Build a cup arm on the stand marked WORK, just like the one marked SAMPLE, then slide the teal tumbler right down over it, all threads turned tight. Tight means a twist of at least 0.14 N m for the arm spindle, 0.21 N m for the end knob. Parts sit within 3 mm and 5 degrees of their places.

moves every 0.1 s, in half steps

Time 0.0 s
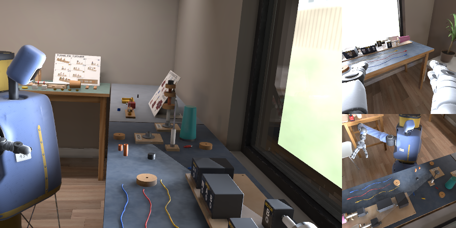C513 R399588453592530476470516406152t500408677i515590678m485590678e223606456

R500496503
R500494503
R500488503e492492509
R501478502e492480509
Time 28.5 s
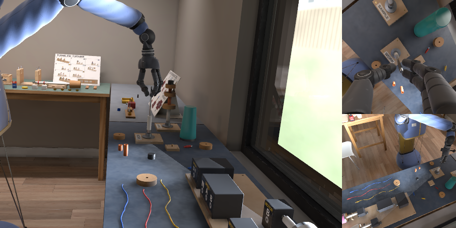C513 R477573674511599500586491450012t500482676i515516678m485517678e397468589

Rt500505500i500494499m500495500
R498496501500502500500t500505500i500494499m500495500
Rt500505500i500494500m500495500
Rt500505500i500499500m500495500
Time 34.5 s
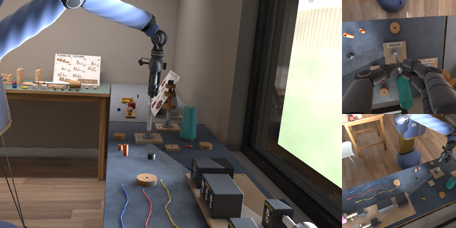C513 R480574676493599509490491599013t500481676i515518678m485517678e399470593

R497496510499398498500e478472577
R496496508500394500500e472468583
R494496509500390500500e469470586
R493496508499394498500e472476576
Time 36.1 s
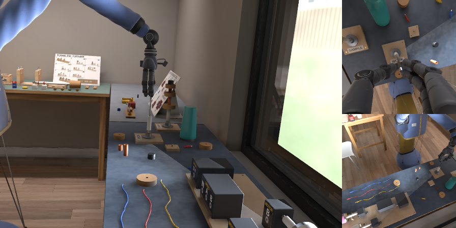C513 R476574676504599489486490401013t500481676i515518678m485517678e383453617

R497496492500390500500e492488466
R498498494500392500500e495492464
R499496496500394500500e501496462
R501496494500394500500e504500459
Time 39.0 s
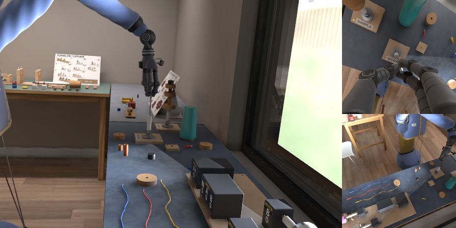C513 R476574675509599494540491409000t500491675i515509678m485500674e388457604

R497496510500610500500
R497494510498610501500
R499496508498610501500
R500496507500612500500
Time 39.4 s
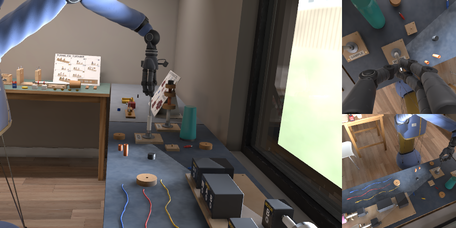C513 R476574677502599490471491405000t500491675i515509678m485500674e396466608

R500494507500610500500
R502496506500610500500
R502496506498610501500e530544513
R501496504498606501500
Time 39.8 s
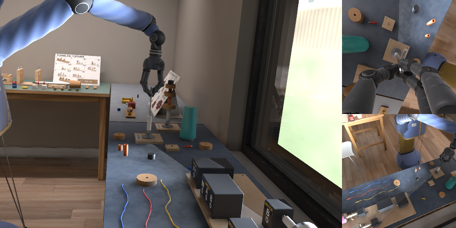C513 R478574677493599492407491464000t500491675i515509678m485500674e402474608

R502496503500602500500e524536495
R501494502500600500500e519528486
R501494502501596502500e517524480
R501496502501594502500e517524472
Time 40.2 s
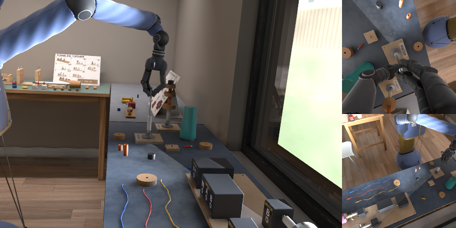C513 R479574677489599498407490534000t500491675i515509678m485500674e406479604

R500496500500594500500
R500494500500592500500e516528461
R500496500502592499500
R498494501502590499500e514528455
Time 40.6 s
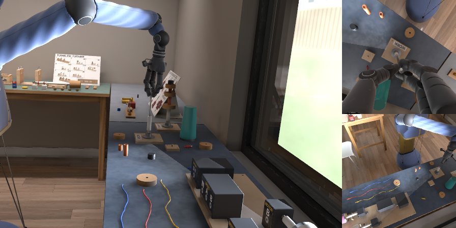C513 R480574676491599505449491586000t500491675i515509677m485500674e409484594

R497494500502590499500
R497496500502592499500
R497494500503592500500e510526460
R496494501503592500500
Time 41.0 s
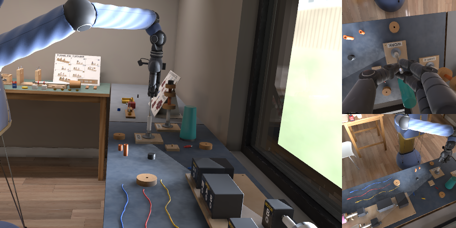C513 R480574675496599510513491599000t500491675i515509678m485500674e411489584

R496494501502592499500e506518471
R496494501502592499500
R494494502502592499500e504510482
R494496502502592499500e499502488
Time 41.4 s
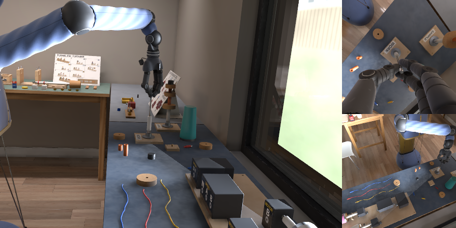C513 R479574674503599510572491569000t500491675i515509677m485500674e411492578

R494494502502590499500e499496498
R494494502502588499500e495490504
R495494504502578499500e486468511
R495494504502562499500e478454517
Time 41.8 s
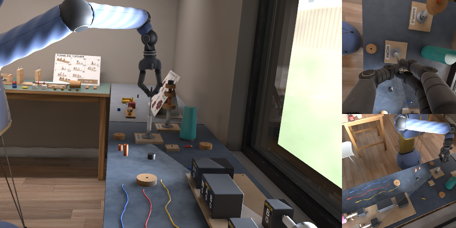C513 R478574674508599506599491514000t500491675i515509677m485500674e409488578

R497494502500534500500
R500494503500512500500t500524487i500476487
hold
hold
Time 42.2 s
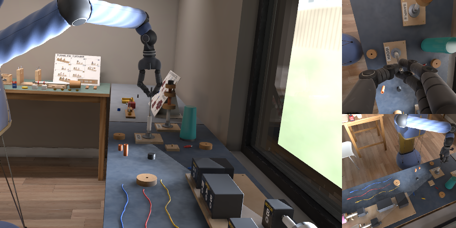C513 R477574674509600505600491498000t500491675i515509677m485500674e407485580

Rt500517491i500483492m500491495e495490504
R500494503500494497500t500505498i500495498m500497499e491484504
R501494502500472497500t500499500i500501500m500501500e491486502
R504496502500446500500t500498500i500502500m500502500
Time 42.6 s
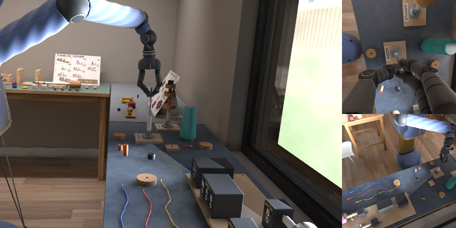C513 R478574674509599506599491505000t500489676i515510678m485501675e406482580

R505496504500422500500t500497500i500503500m500504500e497492502
R505496504500408500500t500496499i500504499m500506500
R505496506500402497500t500494500i500506500m500511502e492484513
R505498506500402500500t500494501m500511503e491482524
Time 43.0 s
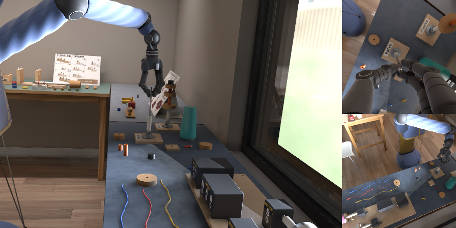C513 R479574674504599510578491562004t500484675i515514677m485507675e404479581

R502496506500400500500t500497501m500509503e491480534
R502496509500400500500i500501500m500506502
R502498509499402498500
R500498507499400498500e487474560
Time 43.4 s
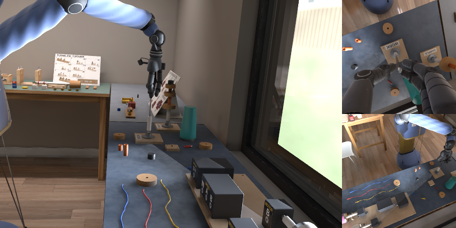C513 R480574675496599510517491598013t500481676i515517678m485516678e402474589

R497496510500398500500
R496494511500396500500e478468574
R496498511499394498500e474470579
R494498509499394498500e470470580
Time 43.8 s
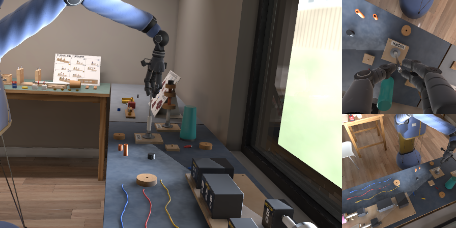C513 R480574677490599506454490588013t500481676i515517678m485516678e396466603

R493498508500396500500e469472576
R492496506500398500500e472476569
R491496504499404498500e483488550
R490498503499406498500e492500536
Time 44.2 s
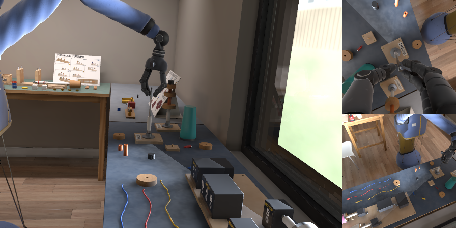C513 R478574678489599497404490525013t500481676i515517678m485516678e390460616

R491498502500408500500e496502525
R491498502500406500500e494498522
R490496500499402498500e492494516
R489496498499400498500e489492508
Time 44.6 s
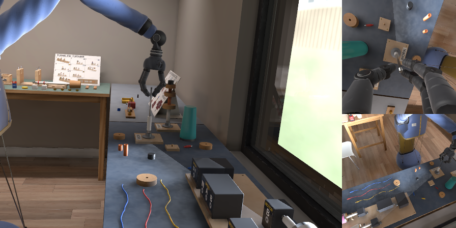C513 R477574678493599492407490466013t500481676i515517678m485516678e387458620

R489496498499396498500e487490502
R490498497500390500500e488486497
R492498496500388500500e488484487
R495496494500390500500e490486480
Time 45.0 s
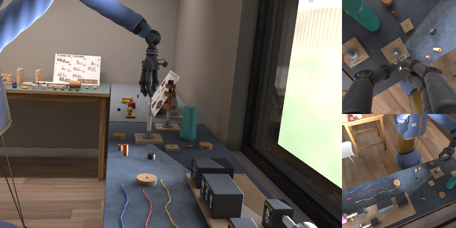C513 R476574677500599489457491410013t500481676i515517678m485516678e384454618

R495498494500388500500e491488472
R497496492499390498500e493488468
R498496494499392498500e496492465
R499496496500392500500e501496462
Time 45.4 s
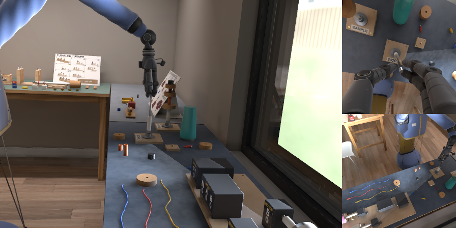C513 R476574675509599493544490411013t500481676i515517678m485516678e381451612

R501498494500394500500e503500460
R501498494500400500500e507504462
R503496498500414500500e509506468
R503496500500434500500
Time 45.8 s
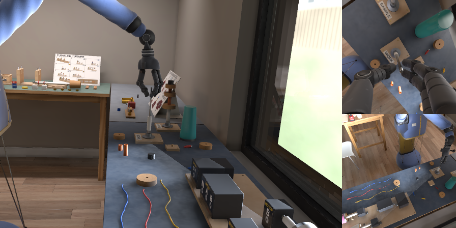C513 R477574674511599500589490455013t500481676i515517678m485516678e381450604

R500498500500462500500e508508487
hold
hold
hold
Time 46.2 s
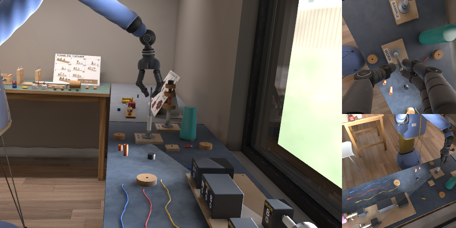C513 R477574674510599503597490477013t500481676i515517678m485516678e381450603

Rt500504500i500496500m500496500
hold
Rt500504500i500495500m500496500
R498496501500502500500t500504500i500495500m500496500
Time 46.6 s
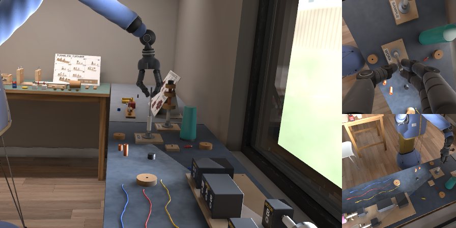C513 R477574674510599503597490476005t500485676i515513678m485513678e381450603

Rt500504500i500495500m500496500
Rt500504500i500495500m500496500
R497498502t500499500i500499500m500499500
R497498502500502500500t500510495i500492496m500493497
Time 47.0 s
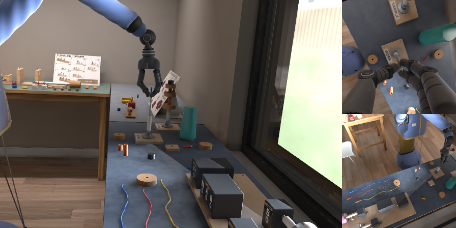C513 R477574674510599503597491476000t500487677i515511679m485509678e381451602

Rt500521489i500483492m500486493
R497498502500506500500t500524487i500480490m500483491
R497496502500524500500
R495496504500548500500t500523487i500478489m500488494e529526488
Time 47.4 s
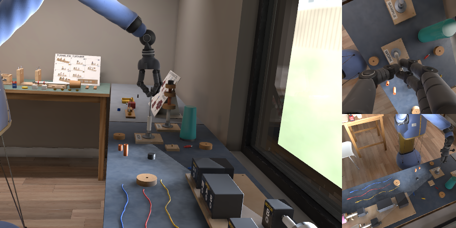C513 R477574674510599502593491464000t500491675i515510678m485501674e382451602

R495496506500578500500t500524486i500477488m500488493
R495496506500602500500i500476487m500487493
R494494509500614500500i500476488
R496496511500618500500
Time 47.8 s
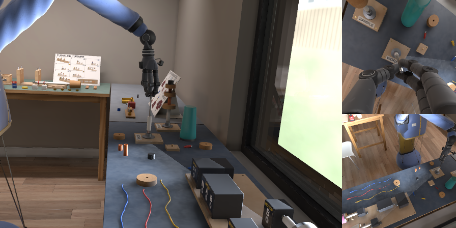C513 R476574675509599495545491411000t500491675i515509678m485501674e388457602

R497496510498618501500
R497494510498616501500
R500496510498610501500
R499496508499602498500e526532531
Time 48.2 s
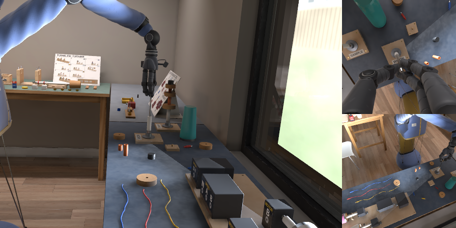C513 R476574677502599490475491404000t500492675i515509678m485501674e395465607

R500494507499600498500
R502496506500608500500
R504496505501614502500
R504496505501614502500
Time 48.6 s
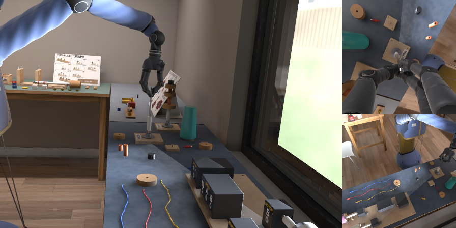C513 R478574678494599492410491458000t500491675i515509678m485500674e401473608

R504496505498612501500e530544503
R502496503498604501500e523534498
R502496503500602500500e519528486
R503496500500596500500e516526475
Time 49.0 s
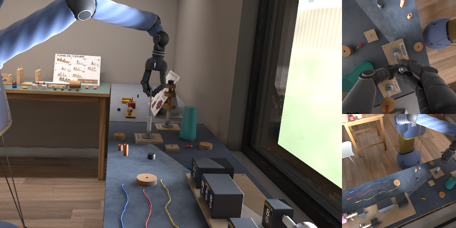C513 R479575677489599498406491532000t500491675i515509678m485500674e406479605

R502494499500594500500
R502496499500594500500e517528462
R500496500503592500500
R500494500502592499500e515528454
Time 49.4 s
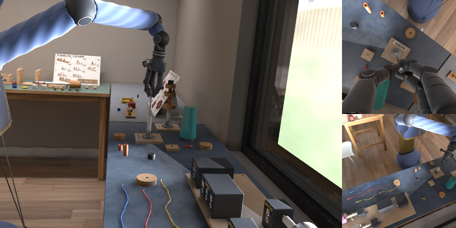C513 R480575676490599504440491579000t500491675i515509678m485500674e409484596

R499496498502592499500
R497494500502592499500e512526456
R497494500503590500500
R497496500503590500500
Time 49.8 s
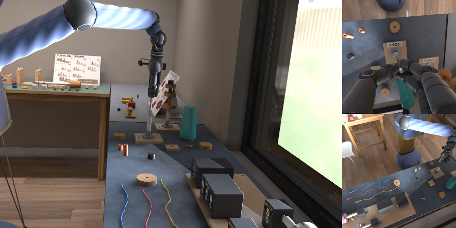C513 R480575675495599510510491599000t500491675i515509678m485500673e411489586

R494496499502590499500e508520467
R494494499500590500500
R494494502500592500500e503514478
R494496502502592499500e501510482
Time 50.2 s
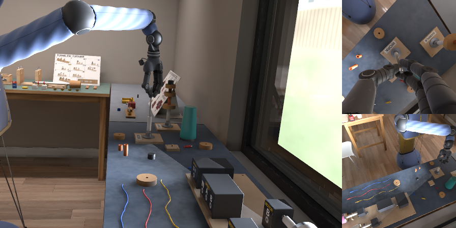C513 R479575674502599510568491572000t500491675i515509678m485500673e411492579

R494494502502590499500e499504488
R492494503502590499500e499500496
R492496503502586499500t500524487i500476487m500488494e494484505
R494494505502576499500e481460514
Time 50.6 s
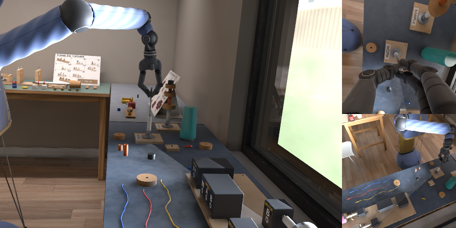C513 R478575674508599507598491517000t500491675i515509678m485500674e410490577

R495494504500556500500e479456518
R497494502500528500500
hold
hold
